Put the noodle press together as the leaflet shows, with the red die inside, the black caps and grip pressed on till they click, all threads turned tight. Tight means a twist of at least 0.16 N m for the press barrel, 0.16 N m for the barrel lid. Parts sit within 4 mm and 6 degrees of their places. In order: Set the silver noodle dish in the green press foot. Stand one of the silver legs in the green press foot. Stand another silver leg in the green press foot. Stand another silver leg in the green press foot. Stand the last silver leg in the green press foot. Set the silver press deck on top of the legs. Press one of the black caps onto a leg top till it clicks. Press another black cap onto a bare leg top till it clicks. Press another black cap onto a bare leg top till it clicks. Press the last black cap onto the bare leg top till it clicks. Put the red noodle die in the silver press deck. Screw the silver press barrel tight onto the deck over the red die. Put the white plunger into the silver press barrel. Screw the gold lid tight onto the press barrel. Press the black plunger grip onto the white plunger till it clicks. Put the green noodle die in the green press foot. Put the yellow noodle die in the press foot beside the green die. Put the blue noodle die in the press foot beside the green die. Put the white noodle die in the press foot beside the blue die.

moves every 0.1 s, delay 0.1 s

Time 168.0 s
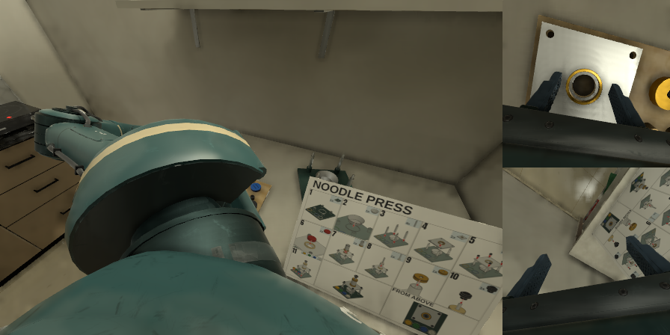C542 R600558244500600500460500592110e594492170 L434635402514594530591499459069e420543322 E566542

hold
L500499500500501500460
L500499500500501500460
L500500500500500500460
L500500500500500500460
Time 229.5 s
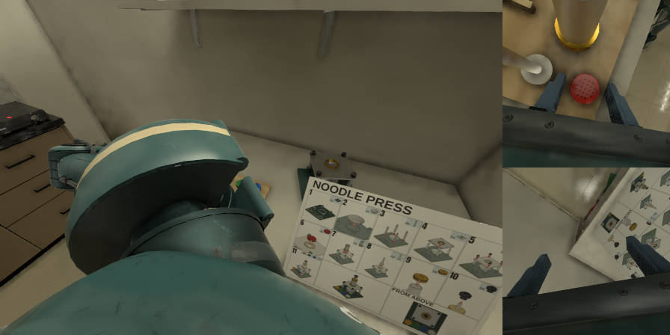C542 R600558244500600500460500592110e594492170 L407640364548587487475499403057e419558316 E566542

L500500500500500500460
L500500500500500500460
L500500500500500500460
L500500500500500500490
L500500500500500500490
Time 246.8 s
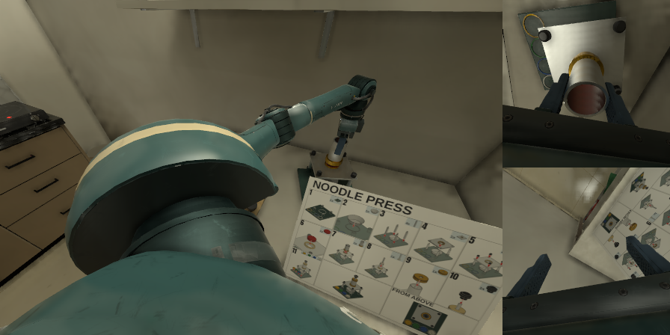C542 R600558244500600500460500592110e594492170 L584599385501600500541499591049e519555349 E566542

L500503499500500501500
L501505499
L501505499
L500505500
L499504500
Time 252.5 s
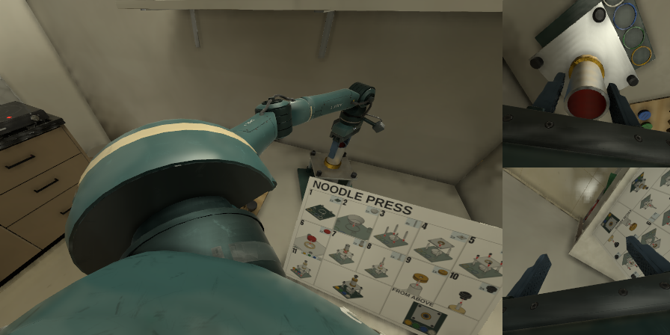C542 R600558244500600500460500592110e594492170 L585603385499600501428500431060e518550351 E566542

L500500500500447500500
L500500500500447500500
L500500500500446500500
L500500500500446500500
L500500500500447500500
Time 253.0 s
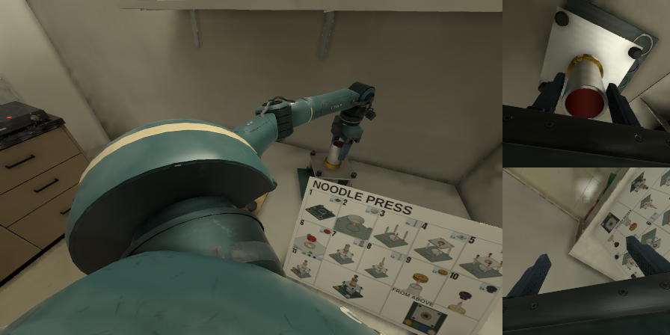C542 R600558244500600500460500592110e594492170 L585603385499600500518500402060e518551351 E566542

L500500500500447500500
L500500500500447500500
L500500499500447500500
L500500500500447500500
L500500500500448500500e500507498
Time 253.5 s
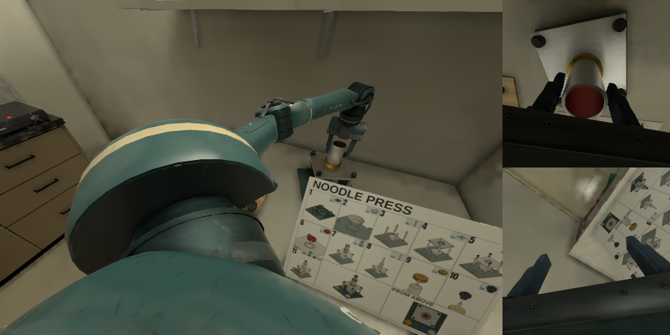C542 R600558244500600500460500592110e594492170 L585603385500600499592500461060e518552351 E566542

L500500500500464500500
hold
hold
L501500500500500500500
L501500500500500500460
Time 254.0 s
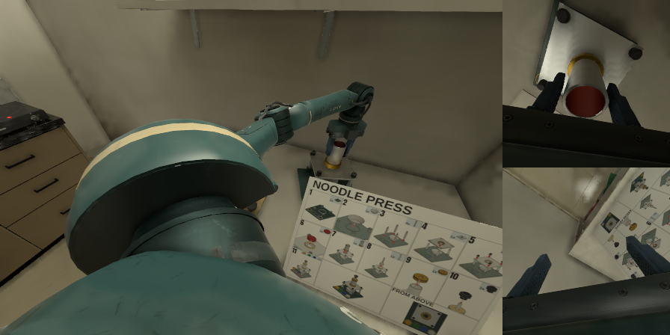C542 R600558244500600500460500592110e594492170 L584603385500600500599500512060e518554350 E566542

L500500500500500500460
L499500500500500500460
L500500500500500500490
L501500500500500500490
L501500500500500500490
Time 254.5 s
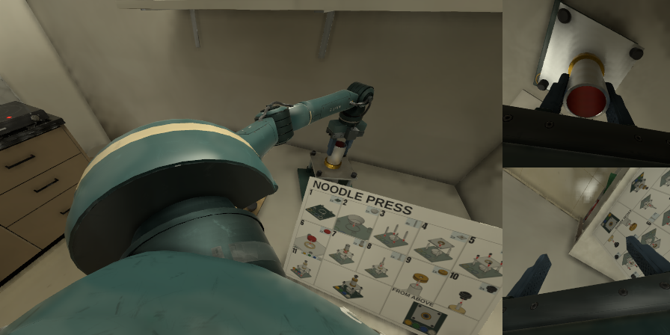C542 R600558244500600500460500592110e594492170 L584603385500600500599500512049e518554350 E566542

hold
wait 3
L500500500500522500500
L500500500500545500500
L500500500500553500500
L501500500500553500500
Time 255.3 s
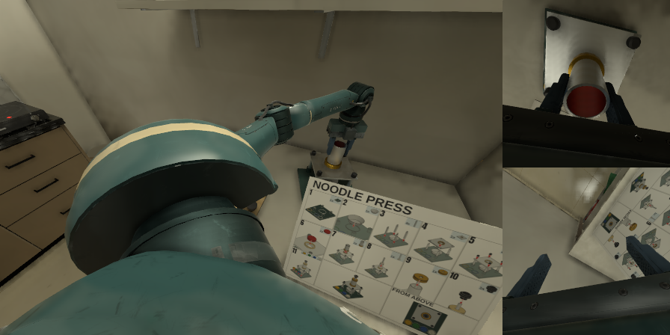C542 R600558244500600500460500592110e594492170 L584603385500600499598500480049e518553350 E566542

L501500500500554500500
L501500500500554500500
L501500500500553500500
L501500500500553500500
L501500500500554500500
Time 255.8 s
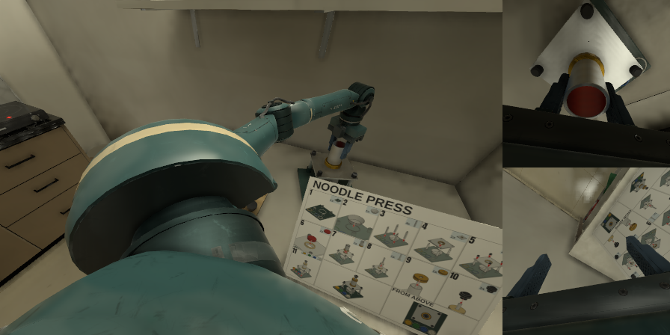C542 R600558244500600500460500592110e595492170 L584604385499600500537500407049e519552351 E566542

L501500500500554500500
L501500499500554500500
L501500499500553500500
L501500499500553500500
L501500499500554500500
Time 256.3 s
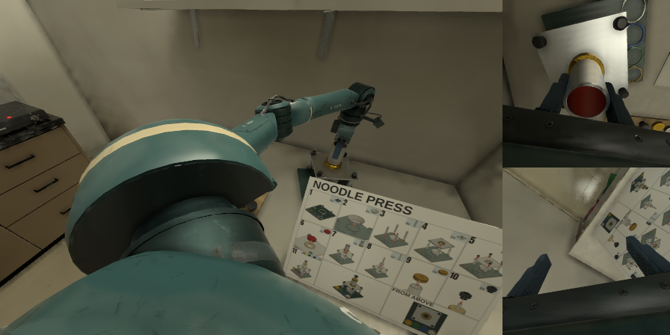C542 R600558244500600500460500592110e594492170 L584604385499600500442500418049e518551351 E566542

L501500499500554500500
L501500499500554500500
L501500499500554500500
L501500499500553500500
L500500499500553500500
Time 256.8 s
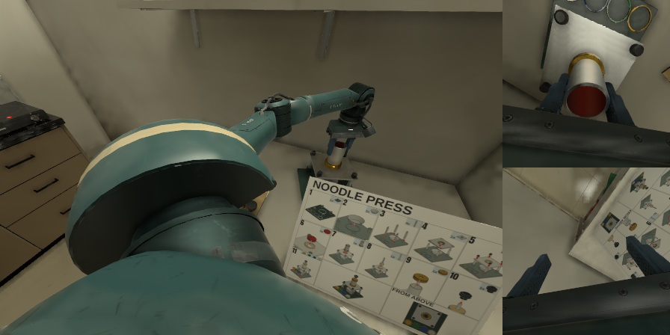C542 R600558244500600500460500592110e594492170 L585604385499600501400499504049e518550351 E566542

L500500499500550500500
L500500499500532500500
L500500499500512500500
hold
hold
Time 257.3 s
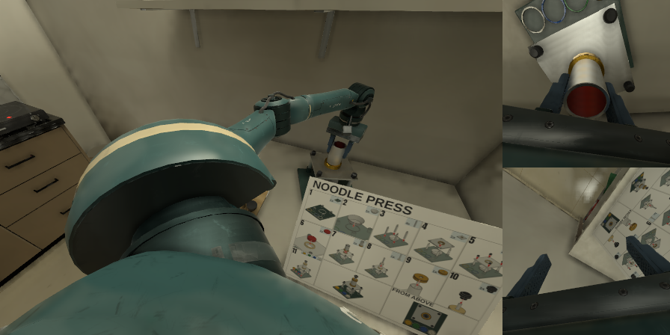C542 R600558244500600500460500592110e594492170 L584604385500600501425499566049e517549352 E566542

L500500500500500500511
hold
hold
L500500500
L500500500500496500500
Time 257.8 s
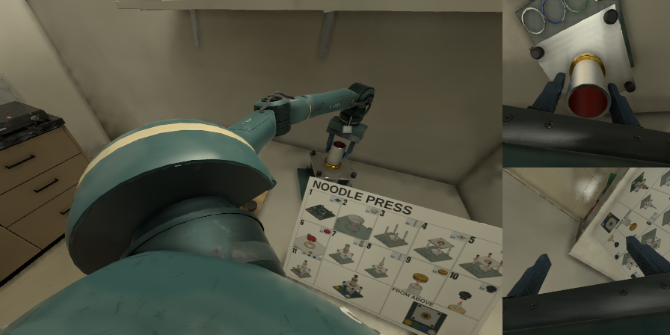C542 R600558244500600500460500592110e594492170 L585604385500600501425499566060e517549352 E566542

L500500500500478500500
L500500500500458500500
L500500500500449500500
L500500500500447500500
L500500500500447500500
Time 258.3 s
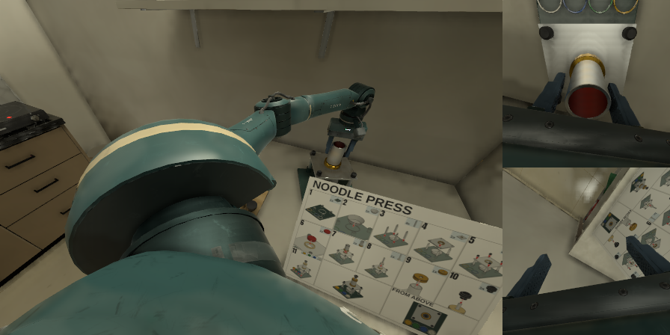C542 R600558244500600500460500592110e594492170 L585604385500600501402499521060e517549352 E566542

L500500500500447500500
L499501500500447500500
L500501500500447500500
L500500500500447500500
L500500500500447500500
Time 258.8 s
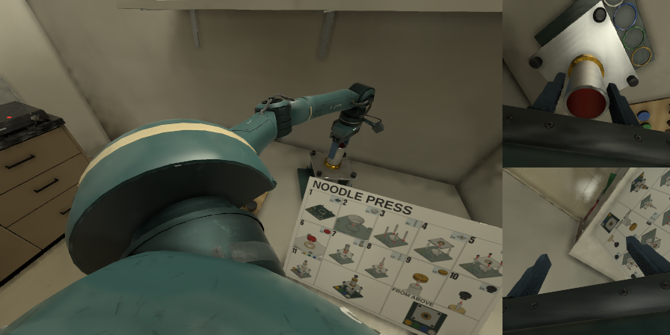C542 R600558244500600500460500592110e594492170 L585604385499600500429500430060e518550351 E566542

L499500500500447500500
L500500500500447500500e501506498
L500500500500447500500
L500500500500447500500
L500500500500447500500
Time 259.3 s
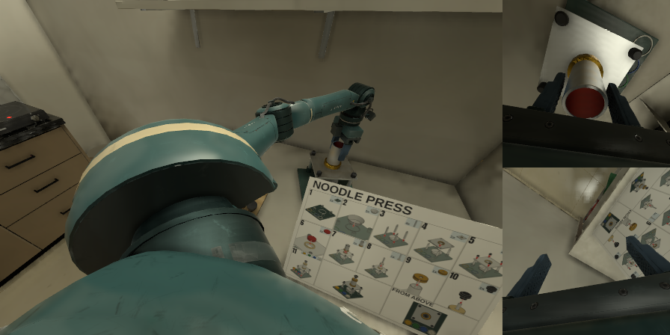C542 R600558244500600500460500592110e594492170 L585604385499600499519500402060e518552350 E566542

L500500500500447500500
L500500500500447500500
L501500500500447500500
L500500500500447501500
L500500500500451501500
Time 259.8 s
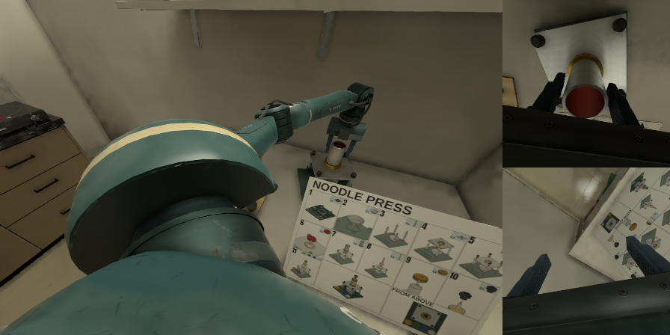C542 R600558244500600500460500592110e594492170 L585604385500600499592500462060e518553350 E566542

L500500500500469500500
hold
hold
L500500500500500500500
L500500500500500500460
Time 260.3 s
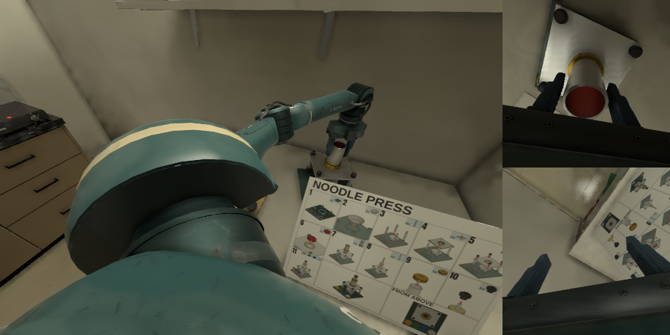C542 R600558244500600500460500592110e594492170 L585604385500600499600500508060e519554350 E566542

L500500500500500500460
L500500500500500500460
L500500500500500500460
L501500500500500500490
L501500500500500500490
L500500500500500500490
L500500500
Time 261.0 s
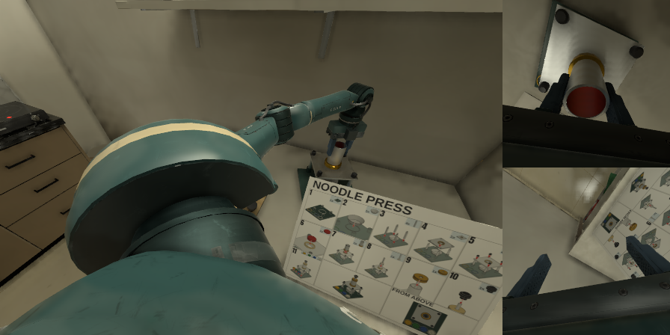C542 R600558244500600500460500592110e594492170 L585604385500600499600500508049e519554350 E566542

hold
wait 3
L500500500500521500500
L500500500500542500500
L500500500500550500500
L501500500500550500500
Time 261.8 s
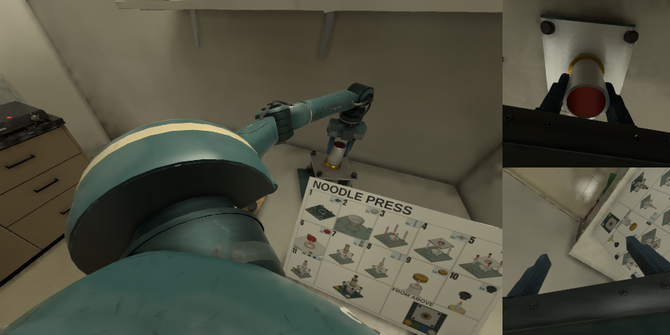C542 R600558244500600500460500592110e594492170 L584604385499600499595500469049e519553350 E566542

L501500500500551500500
L500500500500551500500
L500500500500550500500
L501500500500550500500
L501500500500551500500
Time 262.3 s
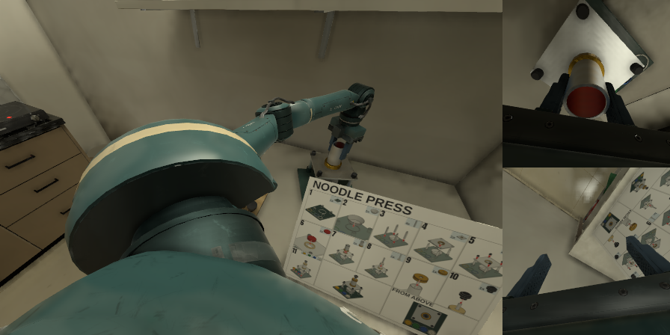C542 R600558244500600500460500592110e594492170 L584604385499600500532500405049e518552351 E566542

L501500500500551500500
L500500500500551500500
L500500500500550500500
L501500500500550500500
L501500499500549500500
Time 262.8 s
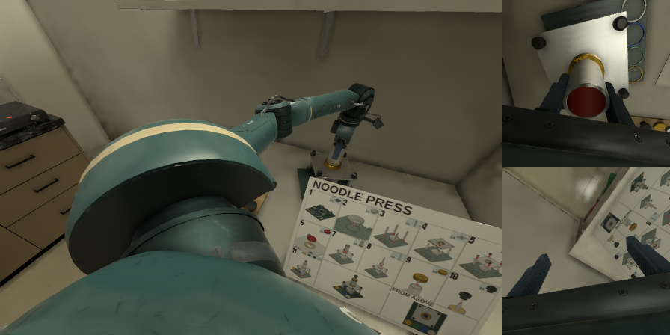C542 R600558244500600500460500592110e594492170 L584604385499600501442500419049e518551351 E566542

L501500499500538500500
L500500500500526500500
L500500500500520500500
L501500500500519500500
L501500499500519500500
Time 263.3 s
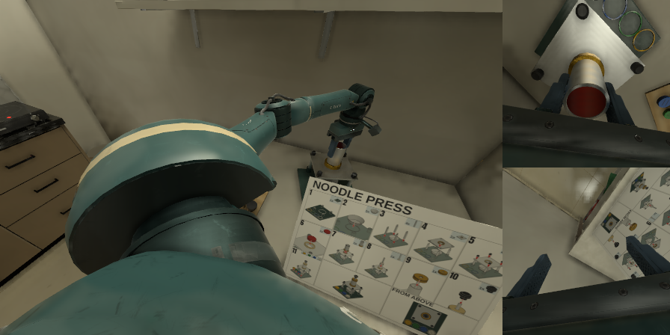C542 R600558244500600500460500592110e594492170 L584604385499600501407500464049e518550351 E566542

L500500499500519500500
L500500499500518500500
L500500500500518500500
L501500500500519500500
L501500500500519500500
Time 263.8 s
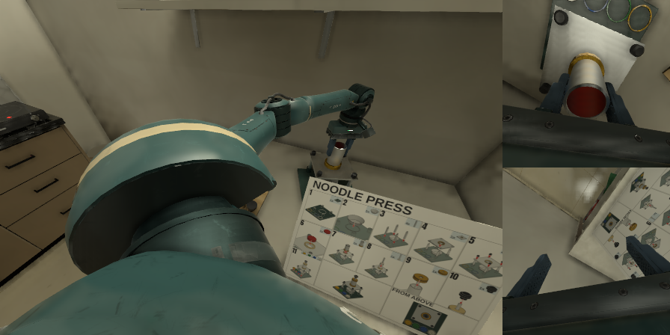C542 R600558244500600500460500592110e594492170 L584604385499600501400499498049e517550351 E566542

L501500499500519500500
L500500499500518500500
L500500499500514500500
L501500499500510500500
L500500500500497500500
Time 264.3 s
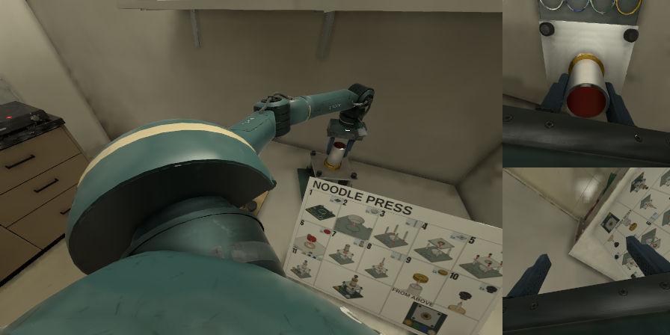C542 R600558244500600500460500592110e594492170 L584604385500600501404499527049e517549352 E566542

L500500500500493500500
hold
hold
hold
L500500500500499500512
hold
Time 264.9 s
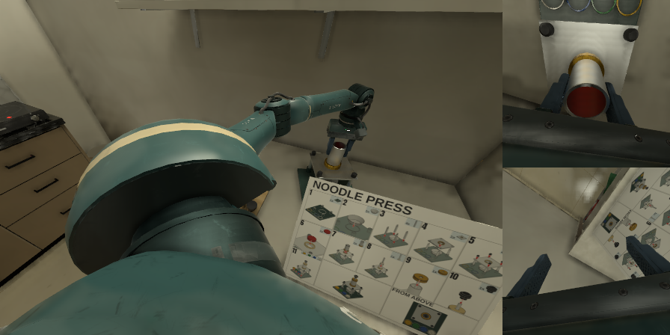C542 R600558244500600500460500592110e594492170 L584604385500600501403499524049e517549352 E566542

hold
hold
L500500500
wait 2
L500489500
L499477500
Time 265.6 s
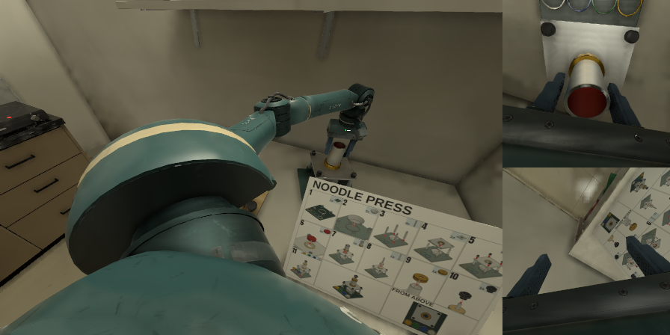C542 R600558244500600500460500592110e594492170 L584604385500600501403499523061e517549352 E566542

L495465500
L489460499500499500500
L478469499498494498500
L467484498496490497471
L458496499495486496500
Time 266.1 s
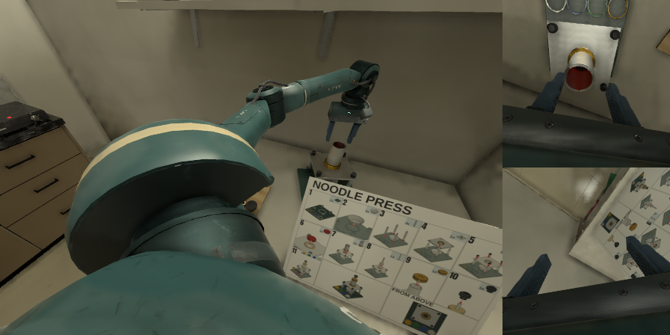C542 R600558244500600500460500592110e594492170 L580588385501600500402501520061e511544355 E566542

L454500498494484496500
L451503497494484496500
L450505497494485495500
L449506497494484495500
L449505498494484496500
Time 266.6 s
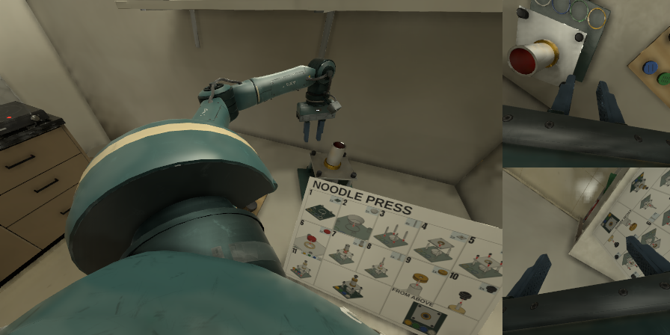C542 R600558244499600500460500592110e594492170 L555588384510599492401510492032e481544359 E566542

L449505498494485496500
L449505498494485496500
L449505498494484496500
L449505498494484495500
L449505498495485495500e459479473
